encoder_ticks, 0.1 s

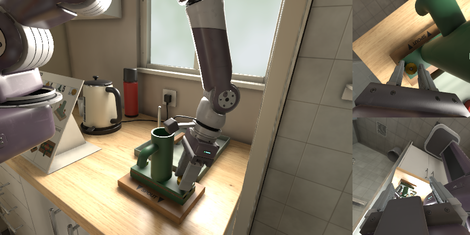R joints 4 0 7 126 34 52 27, 342 -111 324, 3 43 -90, -80 -53 -28, 94. L joints 38 52 3 106 2 36 3, 323 387 72, -23 -20 -95, -68 73 1, 38. Torso joints 861. Base. Camera 493 44 375, -47 81 -35, 85 52 6
2097,2048,2131,3482,2430,2639,2356,94,2478,2644,2085,3253,2071,2459,2086,38,861,0,0,2048

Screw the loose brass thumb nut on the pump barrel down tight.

2097,2049,2131,3481,2430,2639,2356,94,2457,2644,2088,3248,2023,2461,2036,22,861,0,0,2048
